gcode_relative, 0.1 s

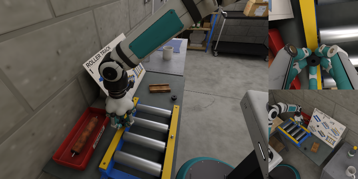R 608 122 81, 0 0 -100, -50 87 0, 24, tips 0 -20 146, 19 -7 147, 13 16 146, -12 16 146, -19 -6 146. Base. Camera 425 426 527, 29 -72 -63, -94 -34 -5

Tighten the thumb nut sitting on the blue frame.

G91 G1 X0.0 Y0.0 Z-0.4 A0.0 B0.0 C-11.3 S9.2
